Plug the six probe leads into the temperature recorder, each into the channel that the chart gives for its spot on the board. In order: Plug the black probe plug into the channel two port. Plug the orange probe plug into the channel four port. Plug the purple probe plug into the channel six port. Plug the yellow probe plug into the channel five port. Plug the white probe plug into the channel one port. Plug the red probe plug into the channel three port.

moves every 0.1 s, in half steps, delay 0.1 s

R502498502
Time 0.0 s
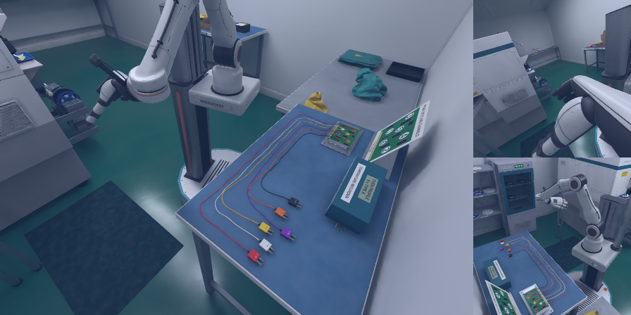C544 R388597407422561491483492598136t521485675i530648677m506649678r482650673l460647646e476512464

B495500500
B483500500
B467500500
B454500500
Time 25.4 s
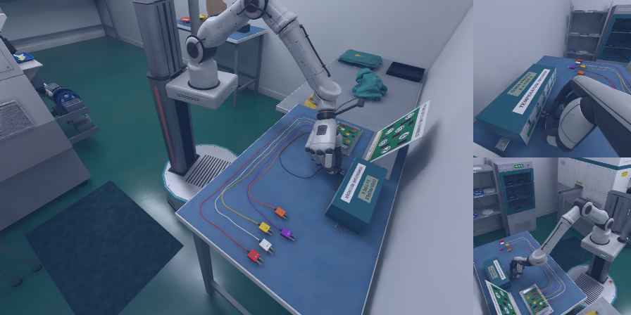C544 R599647386543584467439500421009t525545655i525585657m509564589r485561579l469559572e519534482

R508498493t501510496i502491496m500499501l500500501
R507498495t501516493i502486493m500499502r500500501l501499501
Rt502520491i504482490
R502496500m501500500l501500500
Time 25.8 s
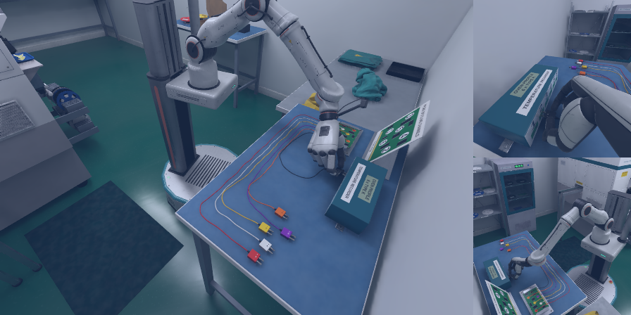C544 R600647385543584467439500421008t524545655i525585657m509564590r485561580l469559572e520536482

R502498498i503480490m500500499r500500499
R504498499i501480489
R504498499t503520490r500501499
R505496497
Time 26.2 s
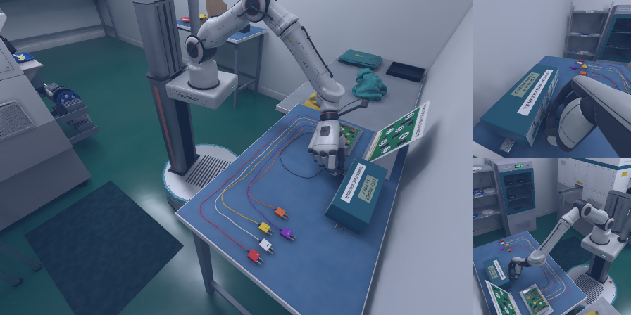C544 R601647385543584467439500421008t524545655i525585658m509563590r486561580l469559572e520536482

R505498497
R503500496
R502498498
hold
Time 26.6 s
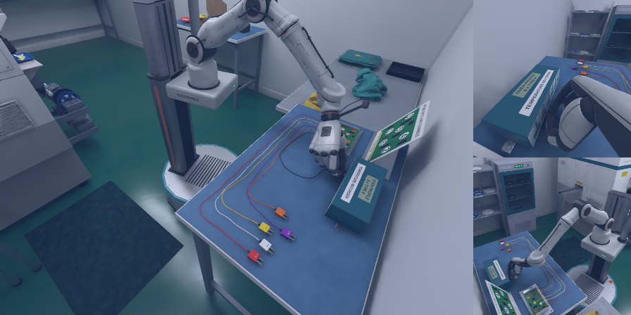C544 R602647384543584467439500421008t523545655i525585658m509563589r486561580l469559572e521537481

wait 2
Rt502510495i502489495
R500498502t501500500i500499500
R497498504t500499500i500501500
R494498507t500498500i500502500
R485498513t500497500i500503500
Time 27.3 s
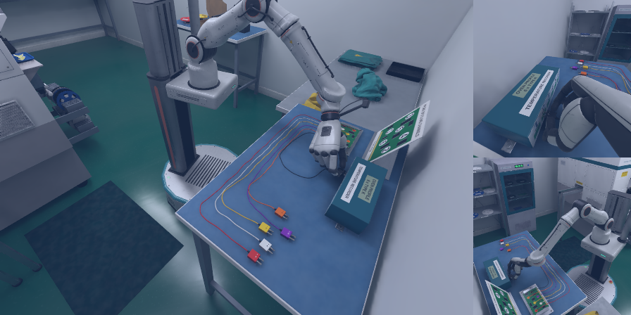C544 R602647384543584467439500421008t524545655i525585658m509563589r486561580l469559572e521536481

R477498520500502502500t501505500i501495499m500498516r500496514l501496512
R480506518502502502500t501507500i501493499
R485516513502502502500t501507499
R491516506t500504499i500500499
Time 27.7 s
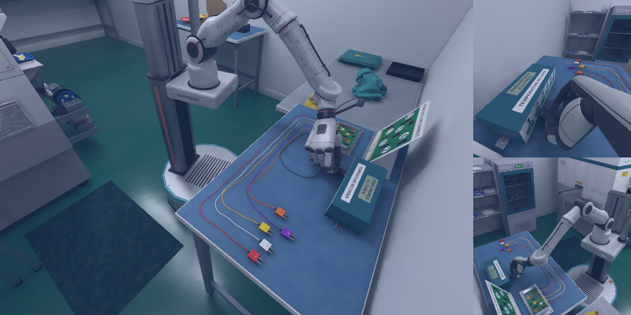C544 R598648387542584467438500421002t524549655i526583658m509561604r486557592l470555583e520534483

Rt500503500m500501501
hold
Rt500499499i500497499
Rt500505496i501491496m500500497r500500497l501501498
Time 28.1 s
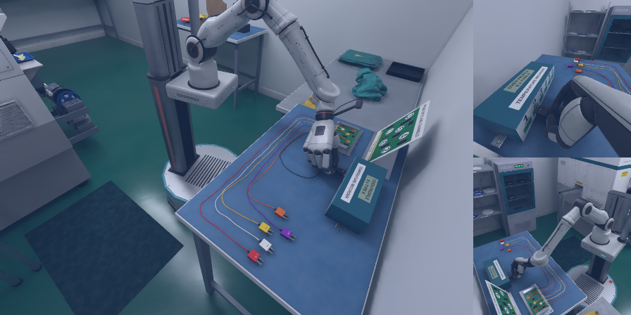C544 R597650388542585467438500421000t525552655i526583657m509562606r486557594l470555584e520535483

R500498502t500500499i500499499m499500500r500499500l501500500
R502498500t501506498i501497498m500500498r500500498l500500498
R505498497t500497502i499503502m500500502r500500502l500500501
R510498492t500501500i500498500m500500499r500501500l500501500
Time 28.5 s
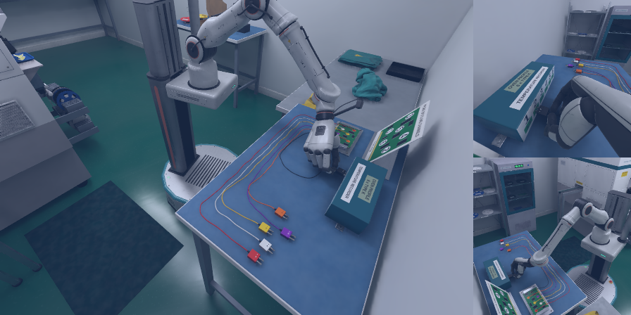C544 R598650388542585467438500421000t525556653i527579655m509562604r486557592l470555583e520535483

R515496489t500502499i500496499m500500496r500501496l501501497
R521494486t500501500i500498500r500500496
R523496487t501500501m500500495r500500496l501501496
R518496492m500500496r500500496l500501497
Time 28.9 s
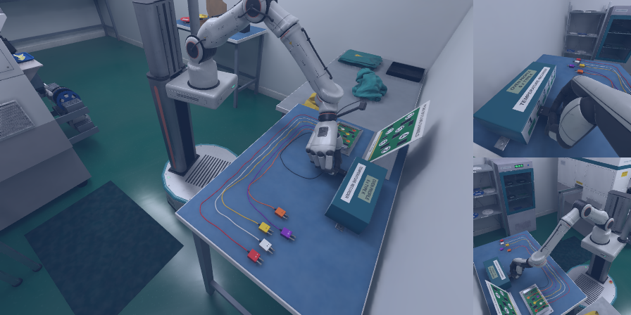C544 R599650386541585467437500422000t524556652i527577653m509562600r486557589l470557580e521537482

Rt501499501m500500496l500501497
Rm500500496r500501496l500501497
Rm500501497
R513494495
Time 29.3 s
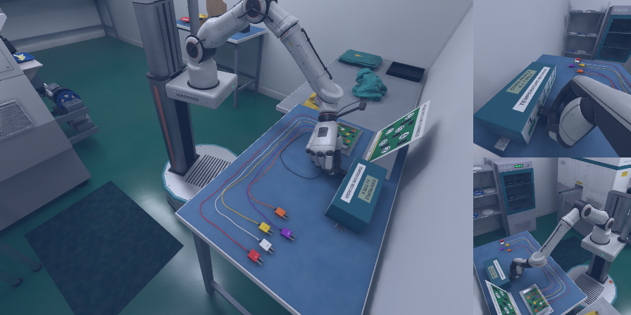C544 R599650386541585467437500422000t524557652i527577653m509562595r486558585l470558577e521537482

R504494503t500497502i499502503m500500503r500500503l501499502
R496492509t501493502i499506503m500499508r500497505l501498504
R494490509t500487502i498513502m500501506r500499509l500499504
R491484506t500488501i498512501m499502505l500499502
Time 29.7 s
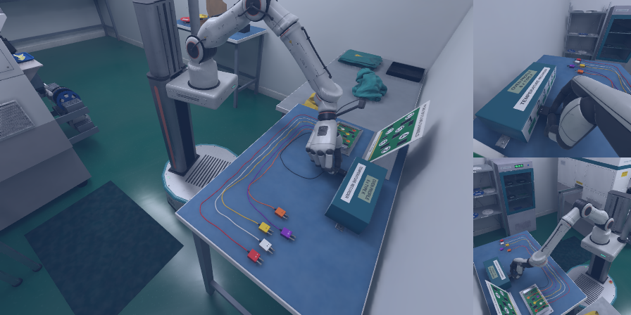C544 R599649387542585467438500421000t525552654i526581656m509562600r486556588l470557579e521536482

R489470506i499508500m499500503l500500502
R479464502m500499504l500500502
R463466492m500499502l500500502
R445472478m500499502l500500502
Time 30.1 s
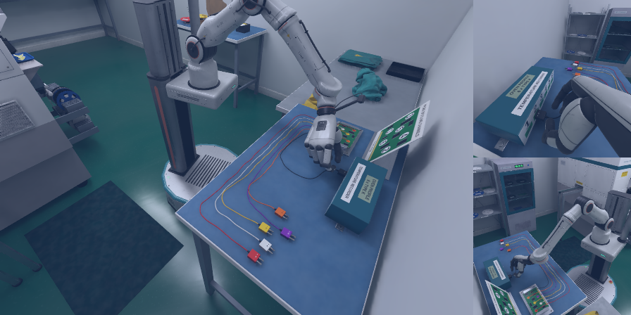C544 R597644388542585467438500421014t524542655i525591657m509562604r486557594l470556581e518532484

R432482463
R422494453m500500501l501499502
R413500447500500498500
R407500446
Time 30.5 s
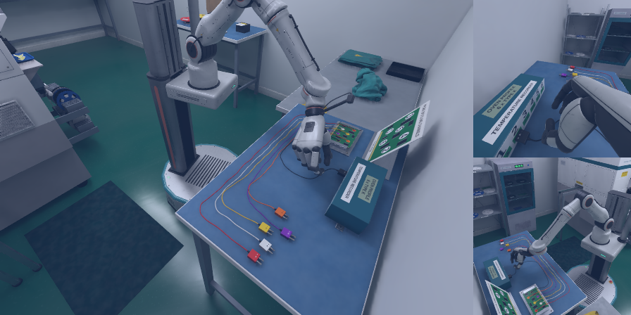C544 R581641379542585467438500421014t524542655i525592657m509562606r486557594l470556584e510526482

R407500446498500500500
R409500446
R407500446498500500500
R410498444
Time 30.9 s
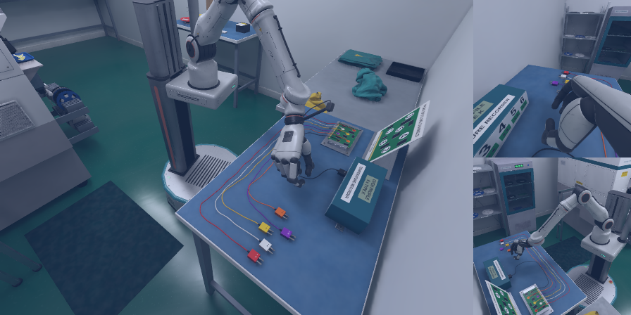C544 R561641366543584467439500421014t524542655i525592657m509562606r486557594l470555584e501523476

R409500446498500500500
R415502449
R424504455498500500500
R437508460
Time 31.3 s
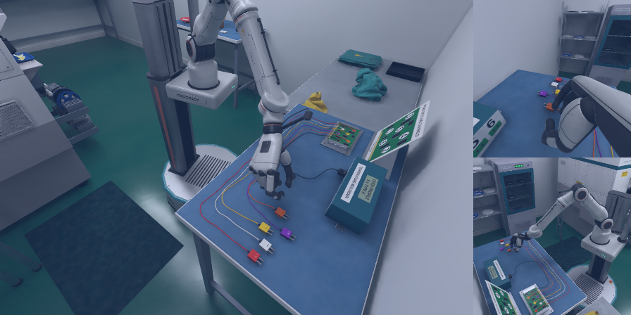C544 R542642354544584467440500420014t524542655i525592657m509562606r486557594l470555584e492522471

R455514470498500500500
R472516480
R488516491
R496512497
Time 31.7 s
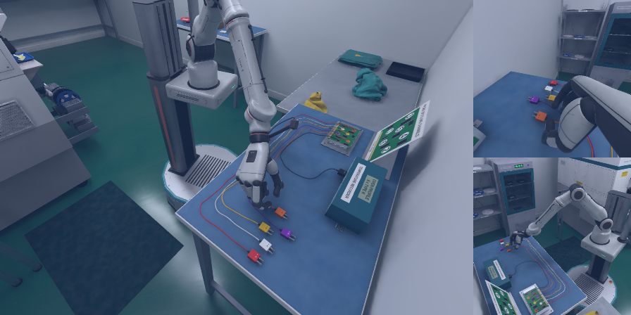C544 R534646347544583467440500420014t524542655i525592657m509562606r486557594l470555584e488524466

hold
R499498504500500500500
hold
hold
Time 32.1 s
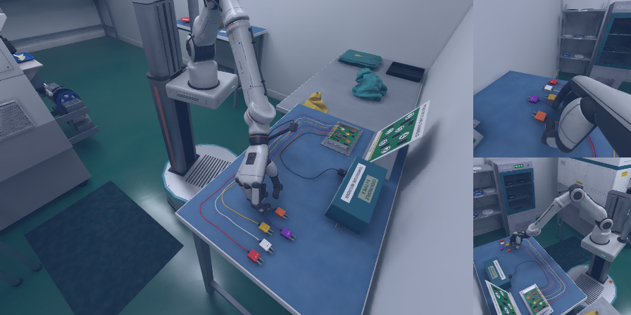C544 R533647347544583467440500420014t524542655i525592657m509562606r486557594l470555584e488525465

R505498497500502500500
R512500492500504500500
R519504488500506500500
R521508488500506500500
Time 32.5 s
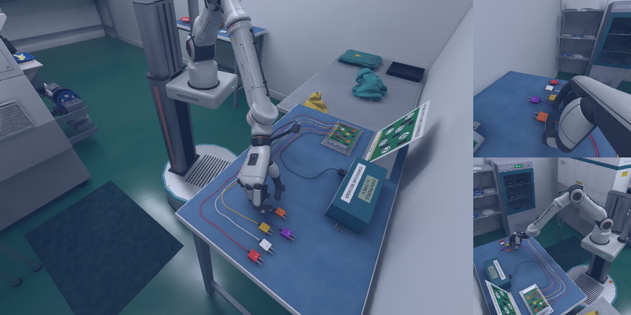C544 R535647346544583466439500421014t524542655i525592657m509562606r486557594l470555584e489526464

R521510488
R514514493498502500500
R507512495498502500500
R502510498t500503500i500497500
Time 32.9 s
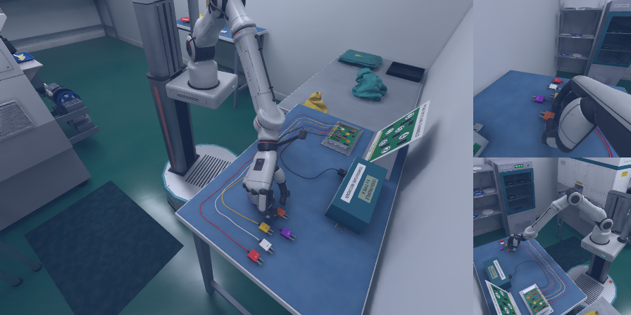C544 R539651343543583465437500423014t524542655i525592657m509562606r486557594l470555584e493531462

R500506500t500505500i500495500
R500504502
Rt500503500i501495500
Rt500502500i501495500
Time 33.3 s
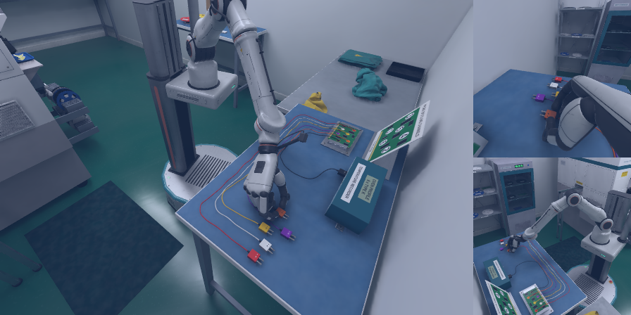C544 R540652342543583465436500423008t524546655i525588657m509562605r486557594l470555584e493532461

Ri501495500
Rt500499499i500498499
Rt500503498i500496497m500500497r500500497l500501498
R499494504t501506497i501494496m500499495r500500496l501500496
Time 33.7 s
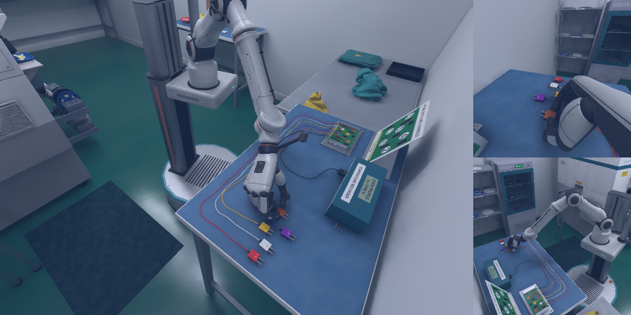C544 R540652342543583465436500423007t524545655i525585657m509562605r486557594l470555584e493532461

R501488504t501507497r500500496l501501496
R507476508t501509497i501492497m500500495r500500496l501501496
R510468512m500500495r500500496l501501496
R519462518r499500496
